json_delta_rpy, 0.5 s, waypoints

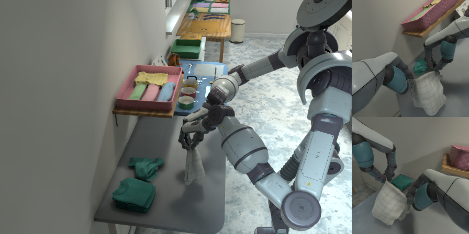R 562 116 969, -1 48 -88, 97 22 11, 0, tips 22 54 151, 30 70 155, 6 65 153. L 558 224 1019, 7 0 -100, -97 25 -7, 0, tips 22 -52 151, 28 -70 154, 6 -66 153. Base. Camera 456 1285 1892, 13 -82 -56, -99 -15 -1

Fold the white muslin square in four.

{"right": {"position": {"x": -1.4, "y": 8.4, "z": -0.9}, "rotation": {"roll": 12.0, "pitch": 2.4, "yaw": 1.4}, "thumb": {"thumb_x": 3.4, "thumb_y": 23.7, "thumb_z": -11.0}, "index": {"index_x": -1.3, "index_y": -21.2, "index_z": -9.1}, "middle": {"middle_x": 0.5, "middle_y": -6.3, "middle_z": -3.2}}, "left": {"position": {"x": -1.9, "y": -5.6, "z": 21.2}, "rotation": {"roll": 3.9, "pitch": -0.9, "yaw": -0.1}, "thumb": {"thumb_x": 2.8, "thumb_y": -24.7, "thumb_z": -11.1}, "index": {"index_x": 0.2, "index_y": 19.9, "index_z": -8.2}, "middle": {"middle_x": 0.6, "middle_y": 6.9, "middle_z": -3.2}}, "base": {"forward": -0.1, "left": 0.0, "turn_left": 0.0}}
